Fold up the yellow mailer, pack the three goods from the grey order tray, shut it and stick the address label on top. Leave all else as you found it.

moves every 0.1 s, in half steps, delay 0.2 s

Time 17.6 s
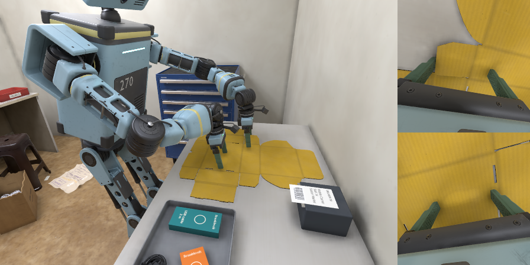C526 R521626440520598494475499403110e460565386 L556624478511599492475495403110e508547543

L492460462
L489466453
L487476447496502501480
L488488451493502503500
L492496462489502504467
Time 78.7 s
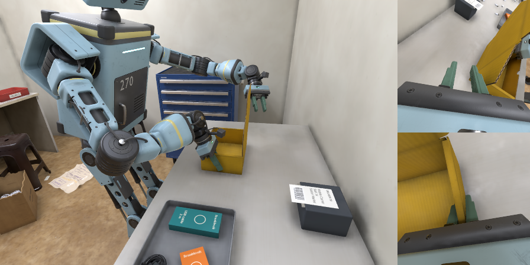C526 R517623421545588487472500404009e444568369 L567586480501560420401491492039e502548569

R502512495499502496500 L439498497497532497511
L448498475498532501500
L454498457498530501500
L466500442498524501500
L477500434501520502485
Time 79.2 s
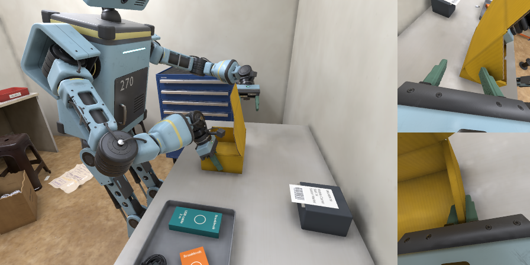C526 R517623422546588489474501403009e443568369 L552585481485557419401497516070e501550572

L492502433501512502500
L502502437500504500462
L505500451
L505496468500500500471
L506498483500504500500
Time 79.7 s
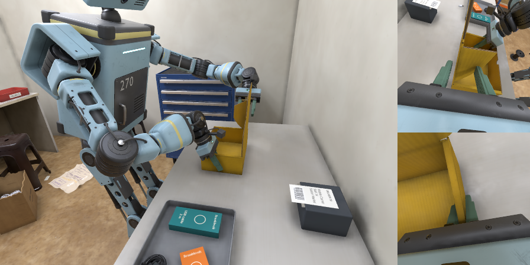C526 R517623421545588487472500404009e444569369 L548585465475557422404497528034e505550559

L505500492498510501493
L503500497498508501488
hold
hold
R501512497497500497521
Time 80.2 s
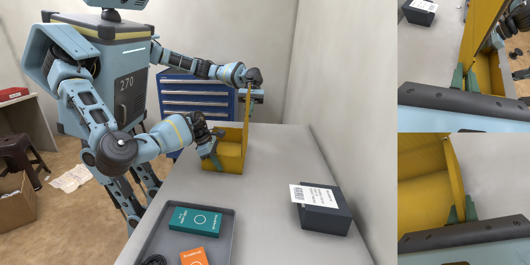C526 R517623421545588487472500404009e444569369 L549585462472557423405497533006e506550554

R504510499
R504502500497498497534
R499468503
R489428506e513474489
R485398510e521464488
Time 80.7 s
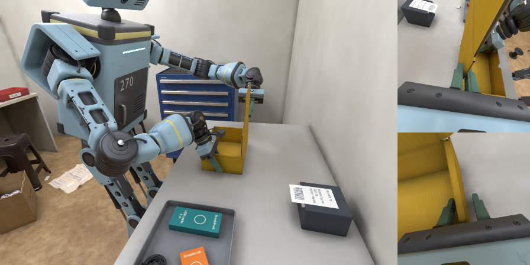C526 R518622421546588488473500404050e444568369 L549584462472557423406498533006e506550554

R481390507498500501529e524462489
R478402474500500506500
R474420435502500512500
R467460399503500520500
R462496382505498526500
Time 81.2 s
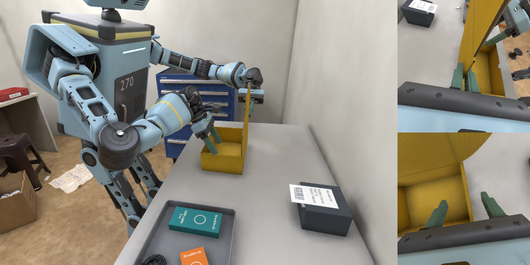C526 R513596420545589487473500404079e446558361 L549584462472556422406497533006e506550554

R461514374507498529500
R462516375507500529500e430458443
R460518376506500528500e435458452
R460518376508500527500
R461528380508498527500 L500502500501500502500
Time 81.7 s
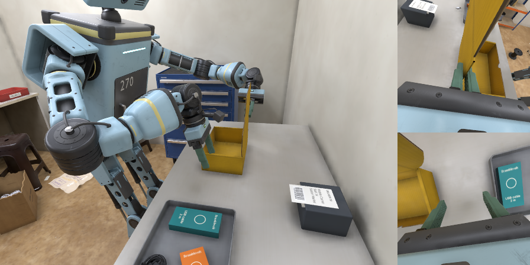C526 R503596388523597493474499403079e428547345 L549584462472557423406497533006e506550554

R466536387507498525500
R475570416505500519500
R484594446503500514500
R491568476
R497524493
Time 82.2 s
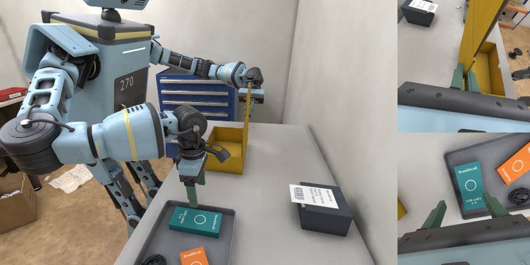C526 R494608361502600500475500403079e419547342 L549584462471557423406497533006e506550554

R500502500
hold
hold
hold
hold
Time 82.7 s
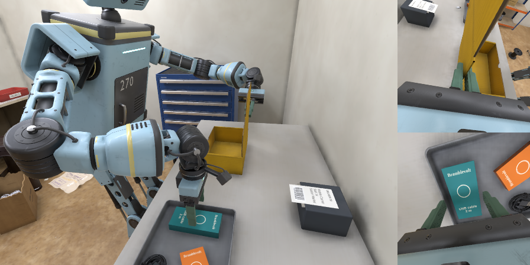C526 R493614359500600500475500403079e419547342 L549584462471557423406497533006e506550554

L497498499
hold
L500500500
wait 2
R497524497 L501502502498500501500
R495546493500498500500 L500506506496500501500
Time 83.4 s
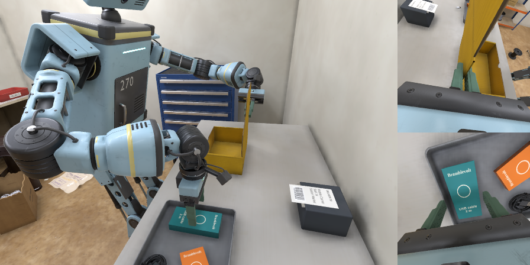C526 R494614359500600500475500403079e419547342 L549584462471557423406497533006e506550554

R495550493 L500510506494500502500
R499540496 L502508506
R500526500 L501504504496500501500
R501514502500500500486 L501502502498500501500
hold
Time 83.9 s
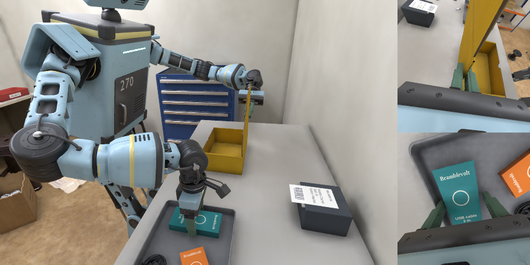C526 R493624358500600500476500403079e419551344 L550586463471554421406497533006e505551554

hold
hold
R500492500
R499446498500500500496e498472488
R500396500500496500500
R502380506498474501500
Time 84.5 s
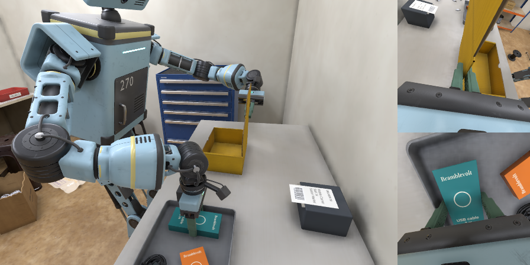C526 R492623358499600500476500403068e419549343 L550586463471554421406497533006e505551554

R502396516499450503500
R510416539501440502500
R522438564500438500500
R527466584500438500500
R531486593500438500500
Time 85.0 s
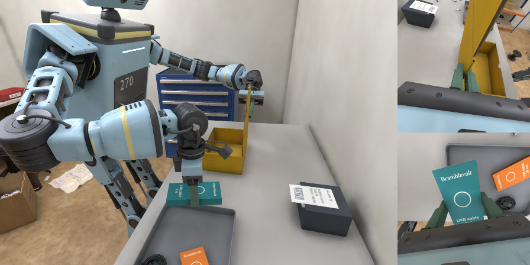C526 R494597363500600500511500401068e423542341 L550586463471554421406497533006e505551554

R532496597500438500500
R530500598500438500500e566508533
R530500598500438500500
R530498598500440500500
R532498597500440500500
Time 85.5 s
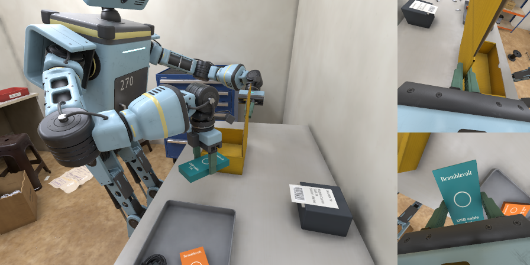C526 R503594389500600500564500423068e439545350 L550586463471554421406497533006e505552554

R532500597500440500500
R532500601500448500500
R534500607499460498500
R537504614499478498500
R541510621502492499500
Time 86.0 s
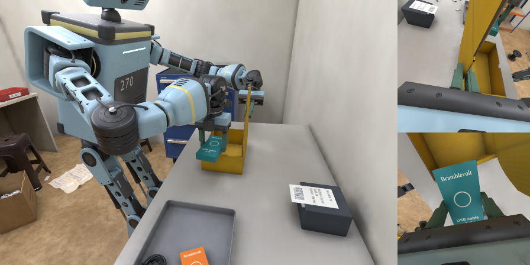C526 R511594415499600500594500466068e457547366 L550586463471554421406497533006e505552554

R543524621
R539536609e547506598
R523528568
R509510524
hold
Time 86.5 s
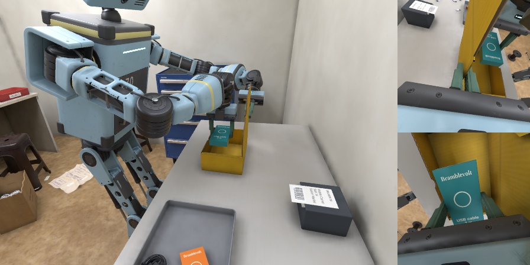C526 R522599445499600500596500473068e471548389 L550586463471553421406497533006e505551554

hold
hold
hold
R502540499
R504578499
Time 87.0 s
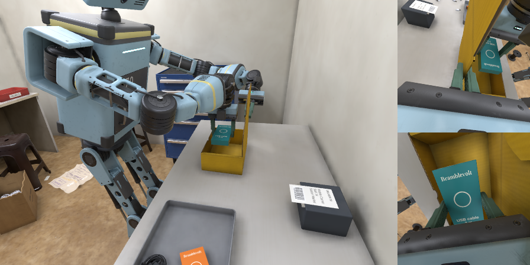C526 R522600446500600500596500472068e471549389 L550586463471554421406497533006e505551554

R504596499
R504586500
R503572501
R502552499500498500513
R502528499
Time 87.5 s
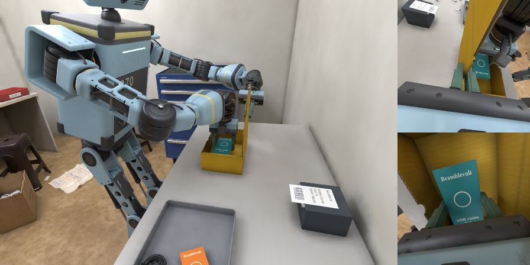C526 R522620446500600500596500472068e468558393 L550586463471554421406497533006e505551554

hold
hold
R500492500
R497444497
R493392494e513456467
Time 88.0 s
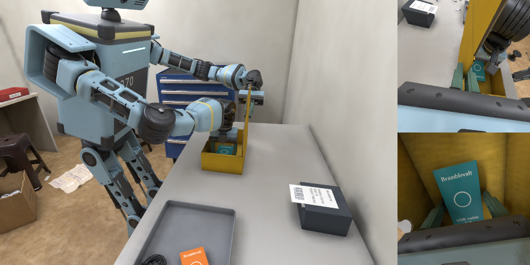C526 R523625446500600500596500473081e467559394 L550586463471554421406497533006e505551554

R488370479e511444455
R482382458e501450446
R479420420
R472464386
R470492368
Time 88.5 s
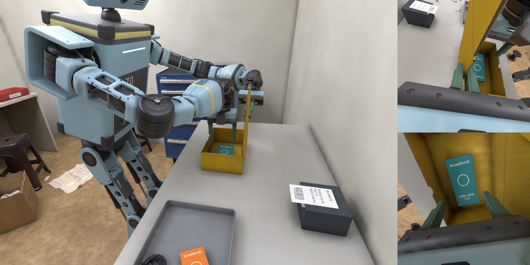C526 R520598440500600500596500473081e467548381 L550586463471554421406497533006e505551554

R471502366500500500496
R471506366498492501500
R471506366498484501500
R472506368500480500500e426476429
R472506368500478500500
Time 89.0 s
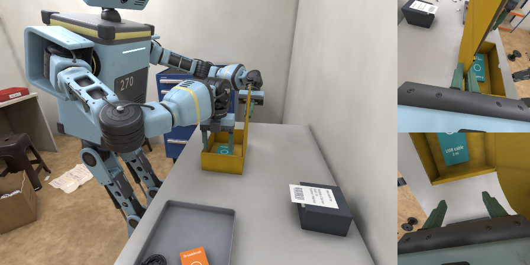C526 R512597405500600500597500477077e449545357 L550586463471553421406497533006e505552554

R472504368500478500500
R472506368500478500500
R472506368498478501500
R472506368498478501500
R472506368500476500500
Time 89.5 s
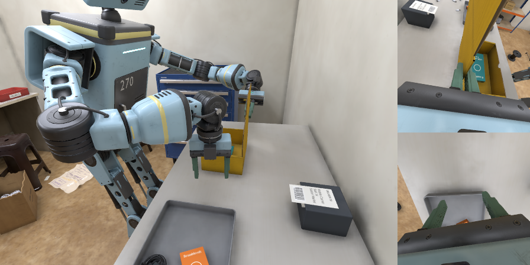C526 R504598369500600500600500497077e430540343 L550586463471553421406497533006e505552555

R472506369500476500500
R472510369498478501500e469482486
R474524375500478500500e480488493 Le503492503
R481560403499482498500
R487590437499488498500
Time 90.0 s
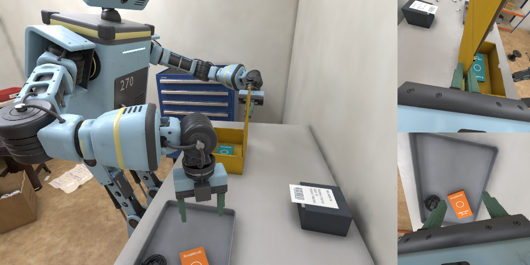C526 R497600337499600500599501516077e421536339 L550586463471553421406497533006e505552555

R496570472498494501500
R501526491
hold
hold
hold
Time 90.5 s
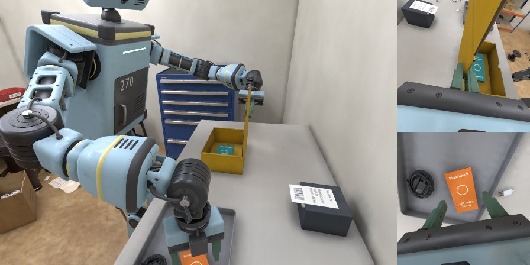C526 R493614322500600500597500526077e421540340 L550586463471553421406497533006e506551555

hold
R499526503500498500500
R497548503500496500500
R497552503
R501542502
